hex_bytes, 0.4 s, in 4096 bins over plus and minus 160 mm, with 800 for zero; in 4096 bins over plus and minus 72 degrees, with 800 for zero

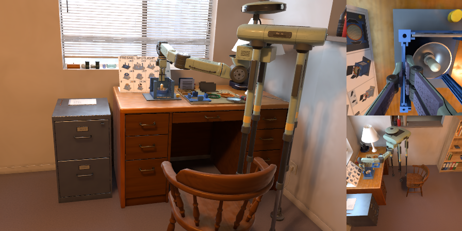R -69 446 2296, 0 100 0, 26 0 -97, 2. Base. Camera 576, 1 31 95, 100 -5 0

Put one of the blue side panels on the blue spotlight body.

8008008008027FD803DD3800800800
